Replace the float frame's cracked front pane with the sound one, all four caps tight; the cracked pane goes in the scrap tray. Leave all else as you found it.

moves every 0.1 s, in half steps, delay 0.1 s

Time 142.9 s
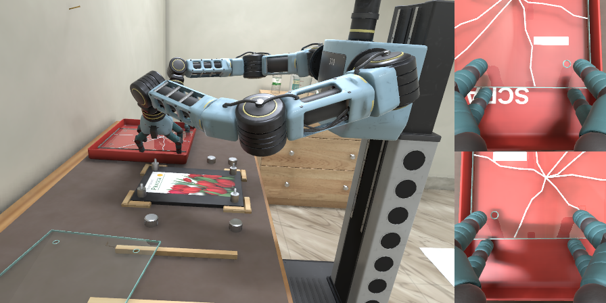C521 R452579516501582443400501500089t518447631i519553631m481553632r481447631e525528569 L451579468501582557600499500089t519553631i519447631m481447631r481553631e514538392

R504498484m500501499 L505498513
R502498485 L504498511r500495501
R502498487 L505498509r500495501
R502498492 L505496504
R503496498m500502500 L503496498m500503501
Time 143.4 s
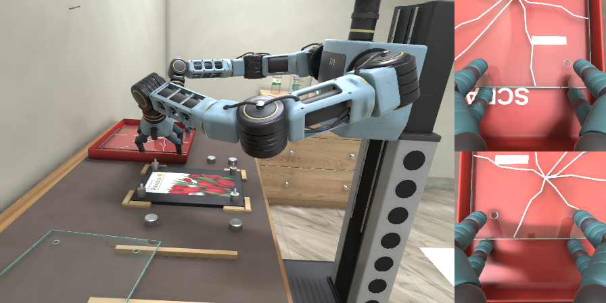C521 R452580516500582443400500500089t518447631i519553631m481552631r481446631e525529569 L451580468500582558600500500089t519553631i519447631m481447631r481553631e514539392

R503496505r500501500 L505496492
L504498491m500502501
Rm500499500 Lm500499500r500499500
Rm500499500 Lm500498499r500502499
L502498499m500498499r500503499
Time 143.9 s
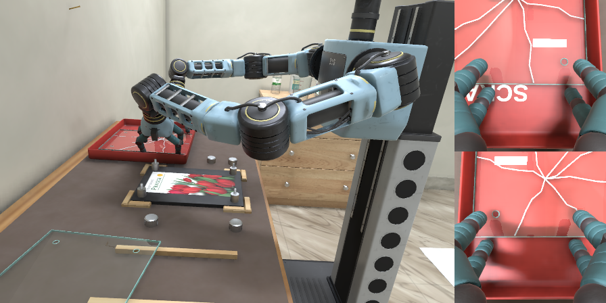C521 R452579516500581441400500500089t518447631i519553631m481554631r481447631e526529570 L452579467500581559600500500089t519553631i519447631m481449632r481550632e515540390

hold
Lm500499500
hold
hold
R503498498 L502498496
hold
hold
L502498499
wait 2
R503476498 L503478498
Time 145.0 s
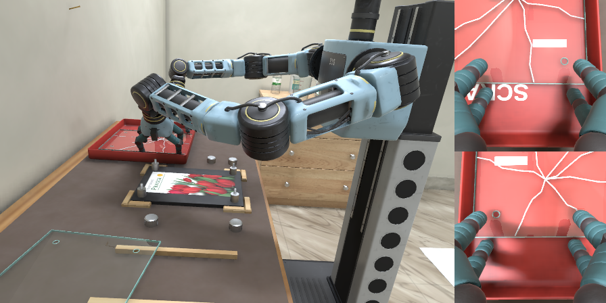C521 R452579516500581441400500500089t518447631i519553631m481553631r481447631e526529570 L452579466500581559600500500089t519553631i519447631m481447631r481552631e515540390

R504456495502500499500t500507500i500494500m500493500r500506500 L502458492498502501500t500494500i500506500m500506500r500495500
R511446484506504499500t500513500i500488500m500487500r500512500 L499446468495504499500t500488500i500512500m500512500r500489500
R519450470511508496500t500513500i500488500m500487500r500512500e497472502 L498450438490508499500t500488500i500512500r500489500
R528460453516512492500t500501500i500499500m500498500r500501500e496466500 L496462407485514498500t500495500i500510500m500511500r500489500
R532470444520514490500t500505500i500493500m500492500r500507500e491472493 L491472389481518495500t500496500i500507500m500506500r500494500
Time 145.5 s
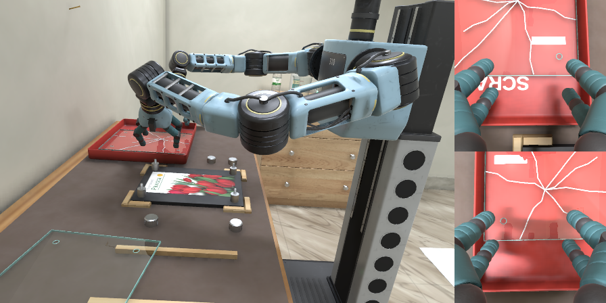C521 R453572514499583444400501502070t518458631i519544631m481544631r481456631e526525571 L451572462501583556600500498071t519543631i519456631m481456631r481545631e514536388

R533478443521516492500t500503500i500495500m500496500r500505500e490474492 L492480386480518493500t500497500i500503500
R529480448517514494500t500506500i500492500m500492500r500508500e487484487 L494484396483516494500t500495500i500506500m500505500r500495500
R523484461513512495500t500502500i500498500m500498500r500502500e487484487 L497488420486512497500t500490499i500514498m500514498r500486498
R517488471510508497500 L498490445489510497500t500497500i500505500m500505500r500495500
L500496469t500502500i500497500m500497500r500503500
